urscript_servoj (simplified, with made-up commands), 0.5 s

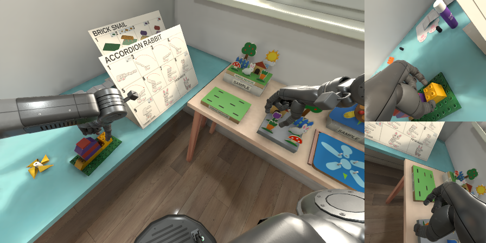R joints 44 138 -52 135 112 -25 6, 300 -440 933, 0 1 -100, 100 0 0, 28, tips 15 17 124, 15 76 125, 6 44 74, -10 40 66, -21 39 60. L joints 103 16 -110 94 64 -97 115, 524 101 794, -12 15 -98, -79 -62 0, 22, tips 15 -21 124, 15 -72 125, 7 -44 64, -10 -42 57, -22 -42 52. Torso joints 195. Base. Camera 139 -34 1272, 56 -28 -78, -38 -92 5
right: servoj([0.7725, 2.4138, -0.9057, 2.3546, 1.9498, -0.4396, 0.1128])
right: rq_move(180)
right: set_thumb([0.015, 0.017, 0.124])
right: set_index([0.015, 0.076, 0.125])
right: set_middle([0.006, 0.044, 0.074])
right: set_ring([-0.010, 0.040, 0.066])
right: set_little([-0.021, 0.039, 0.060])
left: servoj([1.7926, 0.2829, -1.9134, 1.6485, 1.1167, -1.6896, 1.9996])
left: rq_move(196)
left: set_thumb([0.015, -0.021, 0.124])
left: set_index([0.015, -0.072, 0.125])
left: set_middle([0.007, -0.044, 0.064])
left: set_ring([-0.010, -0.042, 0.057])
left: set_little([-0.022, -0.042, 0.052])
set_torso([0.195])
set_base([0.000, 0.000, 0.0000])

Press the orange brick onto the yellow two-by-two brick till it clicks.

right: servoj([0.7756, 2.4139, -0.9064, 2.3541, 1.9521, -0.4416, 0.1102])
right: set_thumb([0.016, 0.017, 0.124])
right: set_index([0.015, 0.077, 0.125])
left: servoj([1.8390, 0.4088, -1.9064, 1.4773, 1.1403, -1.6338, 1.8837])
left: rq_move(180)
left: set_thumb([0.015, -0.016, 0.124])
left: set_index([0.015, -0.076, 0.125])
left: set_middle([0.007, -0.044, 0.073])
left: set_ring([-0.010, -0.040, 0.065])
left: set_little([-0.021, -0.040, 0.058])
set_base([0.000, 0.000, -0.0005])
